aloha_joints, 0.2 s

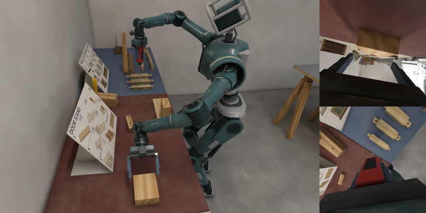R joints 118 23 -116 70 -62 87 -110, 552 -156 299, 0 -1 -100, -49 -87 1, 42. L joints 75 63 -108 79 40 -99 -46, 401 614 75, -22 85 -47, -97 -25 0, 110. Torso joints 388. Base. Camera 304 1154 822, 6 -81 -58, -99 -10 3
[1.304, 1.098, -1.889, 1.387, 0.698, -1.721, -0.797, 1.00, 2.066, 0.405, -2.021, 1.228, -1.077, 1.520, -1.926, 0.38, 0.388, 0.000, 0.000, 0.000]

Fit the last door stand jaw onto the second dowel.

[1.263, 1.083, -1.890, 1.338, 0.703, -1.683, -0.778, 1.00, 2.068, 0.406, -2.021, 1.229, -1.077, 1.521, -1.925, 0.29, 0.388, 0.000, 0.000, 0.000]
